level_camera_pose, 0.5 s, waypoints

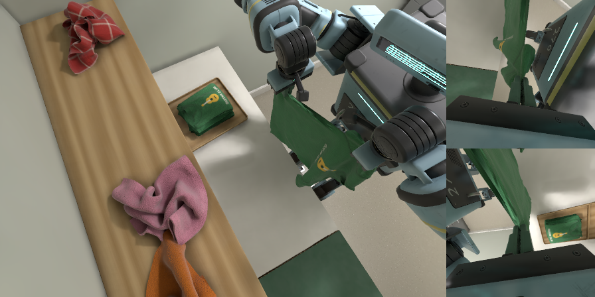R 192 637 417, 17 98 11, -87 20 -45, 3. L 348 555 196, 27 94 19, 79 -33 51, 4. Base. Camera 1044, 0 94 35, 100 0 0
R548659354517598511413520455003 L587639299527594519579467551004 B500500500

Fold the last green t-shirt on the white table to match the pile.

R539670349511599506413512452001 L578649293519597513583477551002
